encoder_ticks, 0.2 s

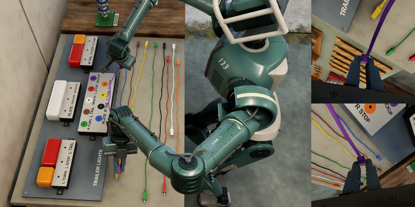R joints 113 11 -121 84 104 -90 3, 492 -113 157, 3 -41 -91, 87 -43 23, 12. L joints 112 52 -119 106 80 -94 -21, 458 345 141, 6 46 -89, -95 -24 -18, 12. Torso joints 359. Base. Camera 314 802 1214, 2 -56 -83, -100 -5 0
3337,2169,677,3004,3236,1026,2081,12,3317,2635,693,3259,2958,975,1804,12,359,0,0,2048

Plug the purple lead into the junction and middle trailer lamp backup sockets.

3329,2186,704,2928,3224,1063,2078,0,3321,2649,736,3228,3002,1006,1817,0,358,0,0,2048
